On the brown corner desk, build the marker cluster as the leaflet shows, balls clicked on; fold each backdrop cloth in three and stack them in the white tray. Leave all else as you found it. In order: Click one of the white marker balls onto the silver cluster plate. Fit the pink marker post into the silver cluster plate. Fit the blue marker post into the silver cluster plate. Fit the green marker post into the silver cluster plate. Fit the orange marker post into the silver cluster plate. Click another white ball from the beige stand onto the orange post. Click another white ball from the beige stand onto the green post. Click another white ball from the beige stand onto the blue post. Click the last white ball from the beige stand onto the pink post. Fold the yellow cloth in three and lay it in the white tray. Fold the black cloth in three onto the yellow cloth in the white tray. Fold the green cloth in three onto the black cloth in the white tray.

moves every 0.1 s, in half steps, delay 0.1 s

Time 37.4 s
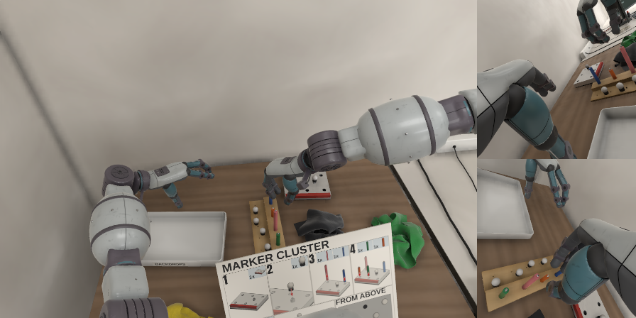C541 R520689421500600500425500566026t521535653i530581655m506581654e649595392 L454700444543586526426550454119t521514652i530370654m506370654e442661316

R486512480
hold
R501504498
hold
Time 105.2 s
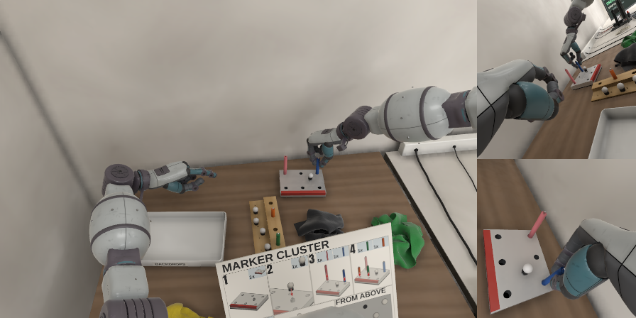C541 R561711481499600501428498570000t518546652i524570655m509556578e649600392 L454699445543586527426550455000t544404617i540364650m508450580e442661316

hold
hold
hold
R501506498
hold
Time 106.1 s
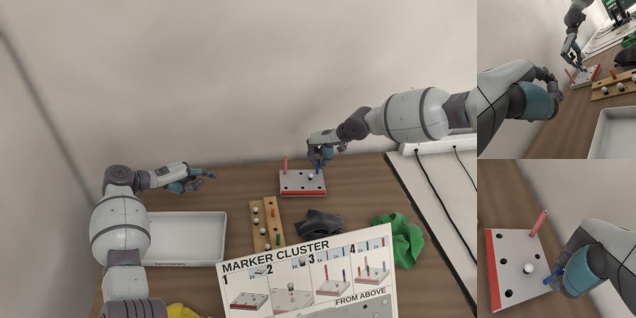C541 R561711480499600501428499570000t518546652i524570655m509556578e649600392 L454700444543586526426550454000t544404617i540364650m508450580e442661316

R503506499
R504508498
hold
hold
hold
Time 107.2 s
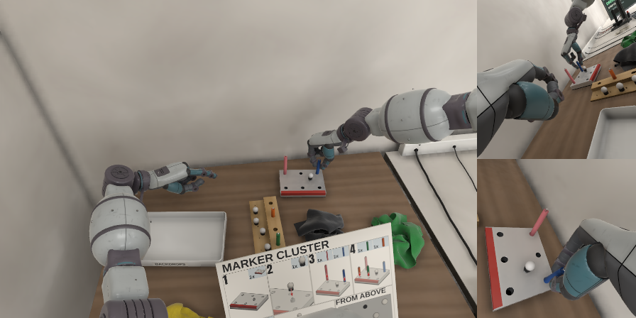C541 R562712480499600501429499570000t518544653i524572656m509556578e649601392 L454700444543586526426550454000t544404617i540364650m508450580e442661316

Rt500495500i499504500m500500501
Rt502492500i499508500m500500502
Ri499507500m500498509
Rt502497501i499503500m500499506
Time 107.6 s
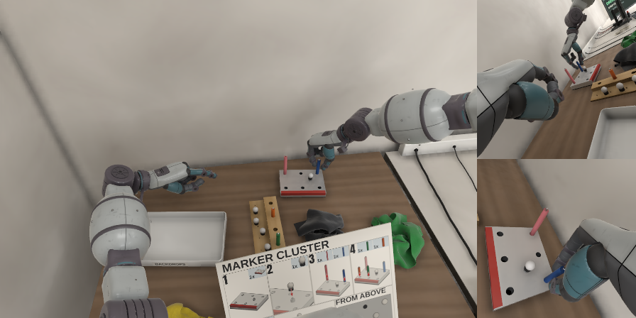C541 R562712480499600500428499570007t519539653i524577655m509556579e649601392 L454700444543586526426550454000t544404617i540364650m508450580e442661316

Rm500499508
Ri500499500m500500506
Rt501501500m500500506
hold
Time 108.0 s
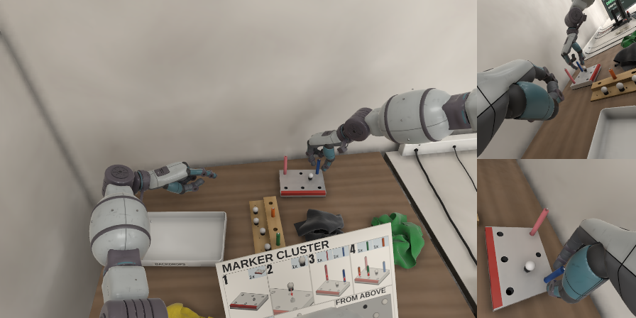C541 R562712480499600500428499570010t520536653i523580655m509554589e649601392 L454700444543586526426550454000t544404617i540364650m508450580e442661316

hold
hold
hold
hold
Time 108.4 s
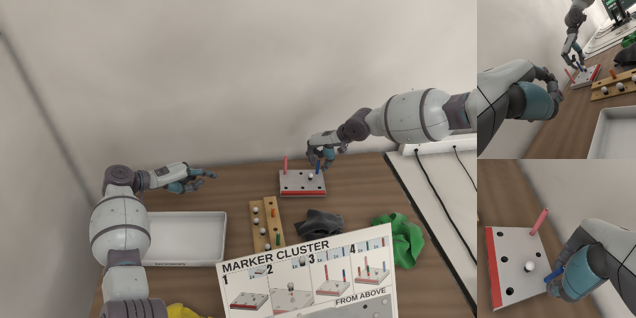C541 R562712480499600501428499570010t521537653i523580655m509554592e649601392 L454700444543586526426550454000t544404617i540364650m508450580e442661316

hold
hold
R500498500
hold
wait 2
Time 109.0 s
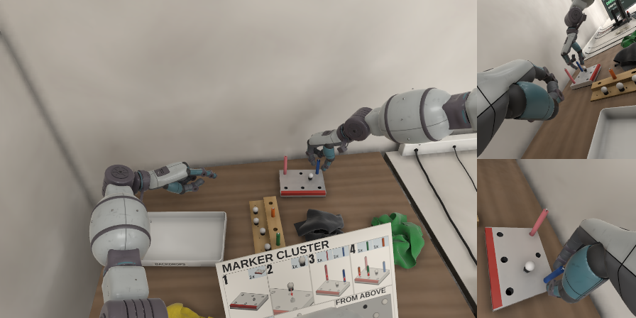C541 R562712480499600501428499570010t521537653i523580655m509554592e649600392 L454700444543586526426550454000t544404617i540364650m508450580e442661316

R500484500
R499464502
R499438502
R499428497e517452498
R494430487500498500500e520450498
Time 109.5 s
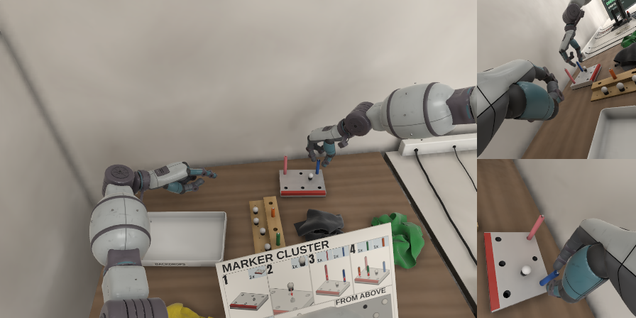C541 R562705480499600501428499570010t521537653i523580655m509554592e651597392 L454700444543586526426550454000t544404617i540364650m508450580e442661316

R487444474497496501500e519460495
R479470453495492501500e519476495
R471482439496488502500e518482492
R468494428495486501500e516490493
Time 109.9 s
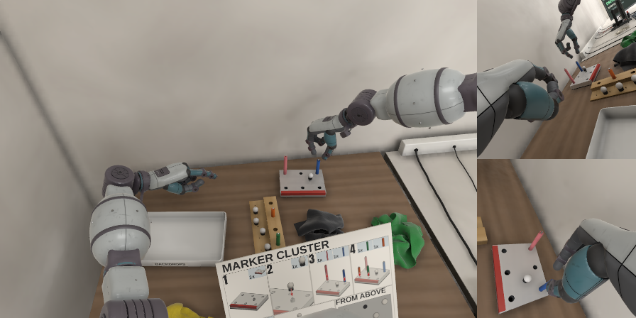C541 R559694475498600500426499568010t521537653i523580655m509554592e655588391 L454700444543586526427550454000t544404617i540364650m508450580e442661316

R466498424494486503500e515494495
R466500424494486503500e512496495
R466500424494486503500e512496495
R465494426495486504500e506492497
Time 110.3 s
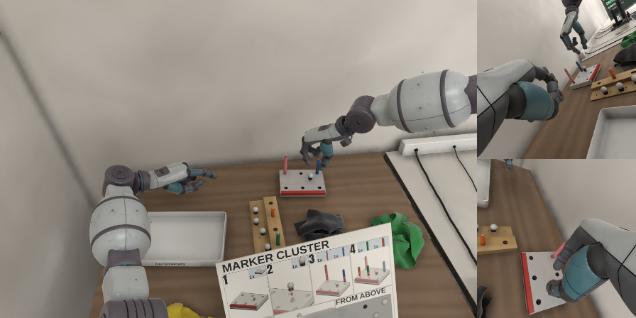C541 R552694459497600496420500560010t521537653i523580655m509554592e658586390 L454700444543587526426550454000t544404617i540364650m508450580e442661316

R464500423494486503500
R460500426494486503500
R458500429494484503500
R455506430494482503500
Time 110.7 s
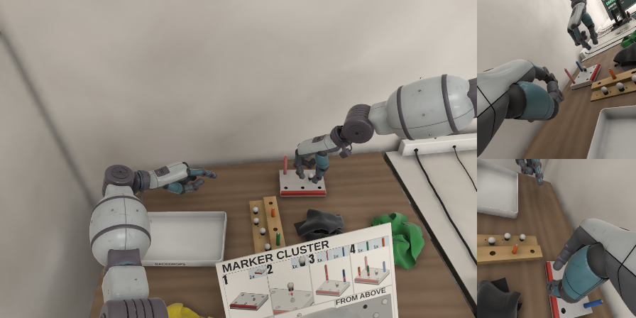C541 R545692444495600493415500552010t521537653i523580655m509554592e659585389 L454700444543586526426550454000t544404617i540364650m508450580e442661316

R454508431492482502500e482510508
R453508433492482502500e478508510
R452506432494482503500
R452506432494482503500
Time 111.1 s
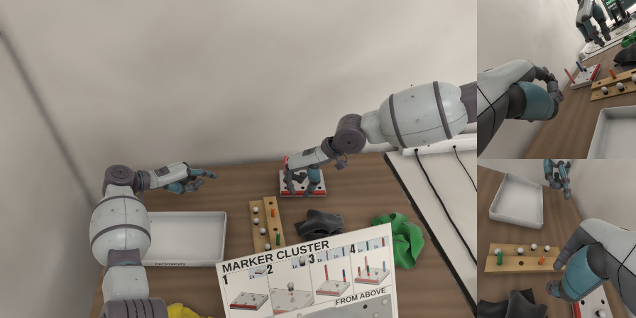C541 R535694429495599488409500541010t521537653i523580655m509554592e656587391 L454700444543587526426550454000t544404617i540364650m508450580e442661316

R453504433494482503500
R454506431494482503500
R454510431494482503500e469516510
R458518441495484501500e467518509
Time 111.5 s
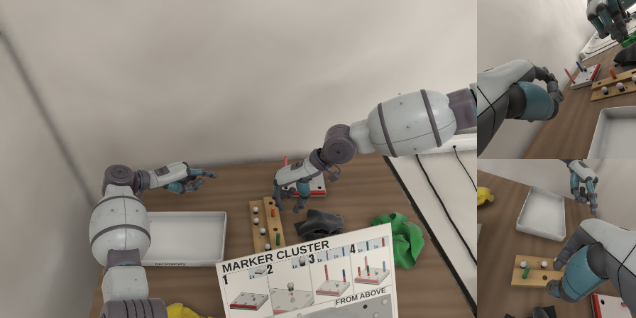C541 R526695415495598483404500528010t521537653i523580655m509554592e652591392 L454700444543587526426550454000t544404617i540364650m508450580e442661316

R466528455495488501500e471526506
R481538473
R493538489
R499524497
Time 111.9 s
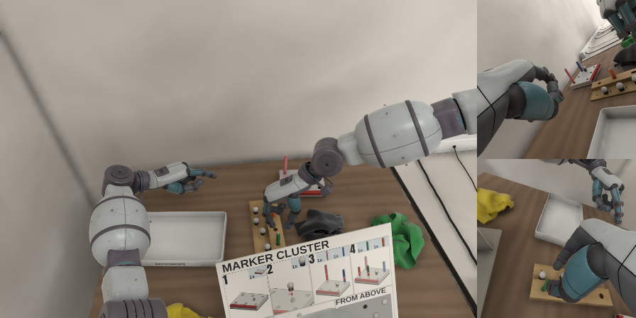C541 R519700405496598480402500520010t521537653i523580655m509554592e646595394 L454700444543586526427550454000t544404617i540364650m508450580e442661316

hold
hold
R500500500
hold
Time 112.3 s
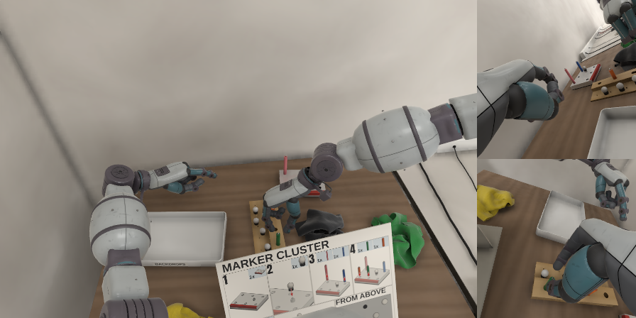C541 R519703405496598480402500520010t521537653i523580655m509554592e645597394 L454700444543587526426550454000t544404617i540364650m508450580e442661316

R499506502
R499512502i500499500
R500522500
R500526500t500501500
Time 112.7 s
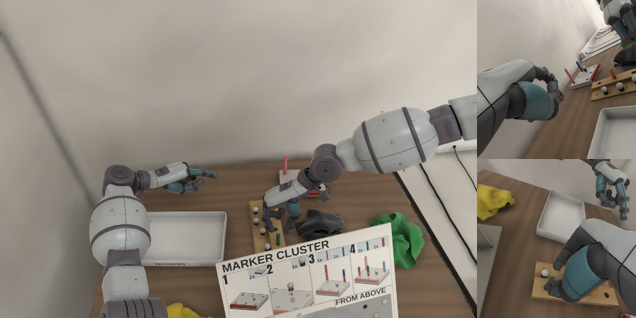C541 R519704405496598480402500520010t521537653i523579655m509554592e645598394 L454700444543587526426550454000t544404617i540364650m508450580e442661316

R500528500
R499526502
R501524503e491512499
R499518502
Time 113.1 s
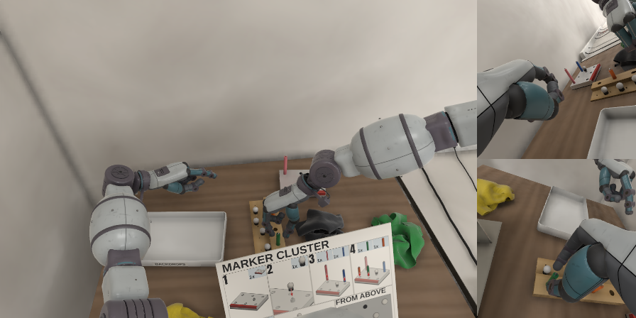C541 R518709405496598480402500520009t521537653i523579655m509554592e644602393 L454700444543587526426550454000t544404617i540364650m508450580e442661316

hold
hold
hold
hold
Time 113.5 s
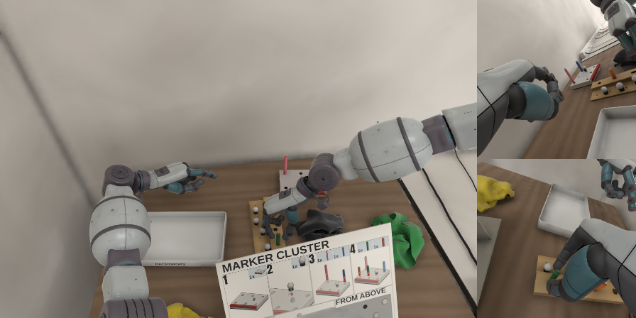C541 R518712405496598480402500520009t521537653i523579655m509554592e643603393 L454700444543587526426550454000t544404617i540364650m508450580e442661316

Rt500502500i500498500
Rt500505500i501495500
Rt500505500i501494500
Rt500505500i501494500
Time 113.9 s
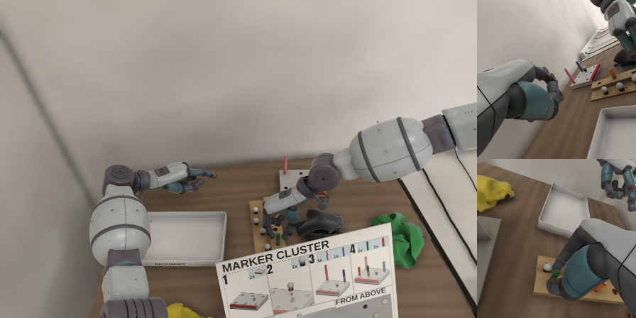C541 R518712405496598480402500520006t521539653i524577655m509554592e643603393 L454700444543586526426550454000t544404617i540364650m508450580e442661316

Rt500505500i501495500
Rt500501500i500498500
Rt500504498i500495498
Rt501508497i501491497m500500496
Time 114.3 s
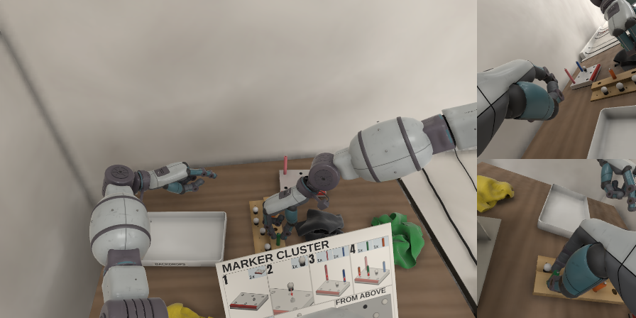C541 R518712405496598480402500520000t521543654i524572656m509554592e643603393 L454700444543586526426550454000t544404617i540364650m508450580e442661316

Rt501512496i502488496
Ri502489496m500500496
Rm500500496
Rm500500496
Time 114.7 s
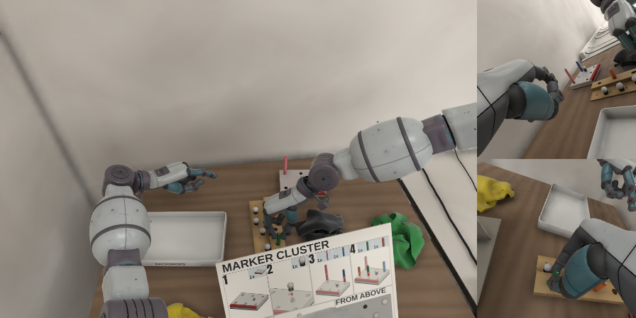C541 R518712405496598480402500520000t521544653i524571655m509554588e643603393 L454700444543586526426550454000t544404617i540364650m508450580e442661316

Rm500500496
hold
Rm500500496
hold
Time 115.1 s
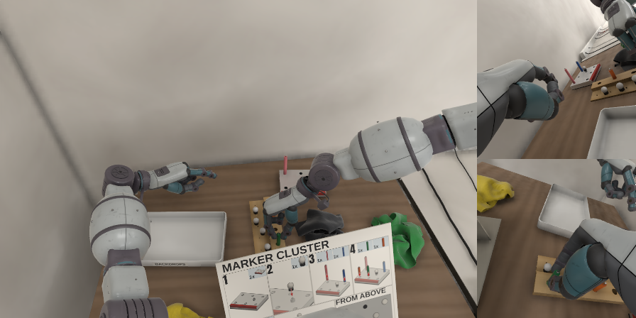C541 R518712405496598480402500520000t521544653i524571655m509554584e643603393 L454700444543586526426550454000t544404617i540364650m508450580e442661316

R500494500
R500488500t502511497m500501498
R500484500
R500486500
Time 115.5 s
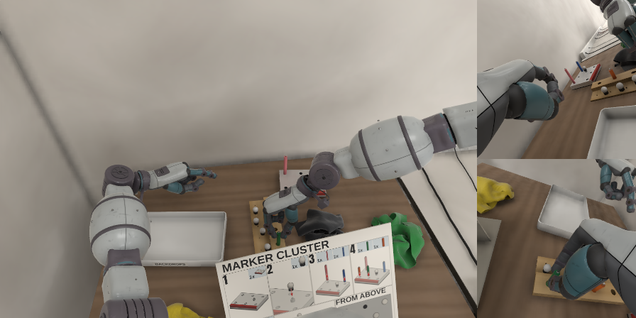C541 R518711405496598480402500520000t521544653i524571655m509555580e643602393 L454700444543586526426550454000t544404617i540364650m508450580e442661316

R500486500
R502484501
R502478501
R500470500e505478503
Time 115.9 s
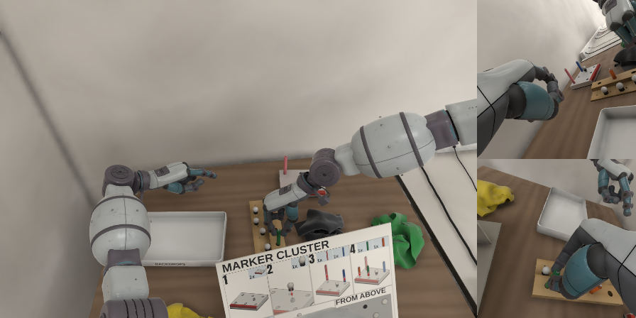C541 R518708405496598480402500520000t521544653i524571655m509556579e644601393 L454700444543586526426550454000t544404617i540364650m508450580e442661316

R500456500e507470504
R501444503e511464502
R507448516500506500500
R514464527498514499500
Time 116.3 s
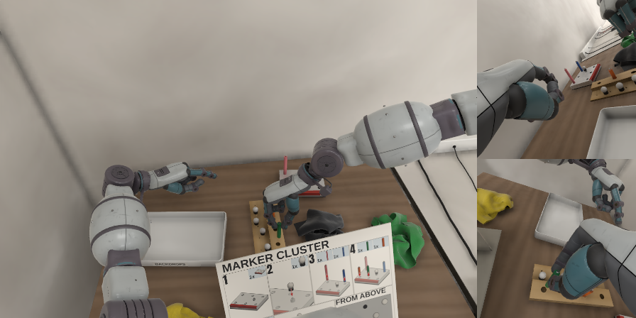C541 R519700405496598480402500520000t521544653i524571655m509556579e646595394 L454700444543587526426550454000t544404617i540364650m508450580e442661316

R525488540498522499500
R530494555500526500500
R532498560500528500500e516476496
R531500558500528500500
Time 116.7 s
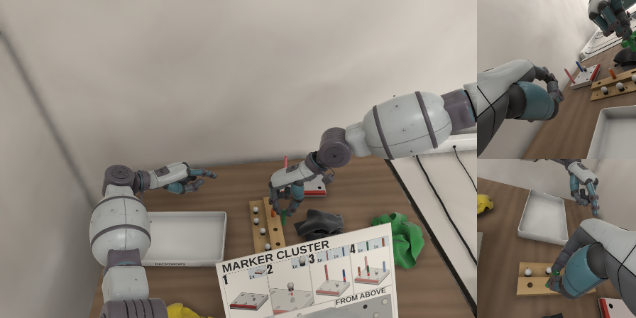C541 R523695414493598480406500534000t521544653i524571655m509556579e650590393 L454700444543586526426550454000t544404617i540364650m508450580e442661316

R531500558501528498500
R533502559501530498500
R533500559501530498500
R531498558500528500500e512494495
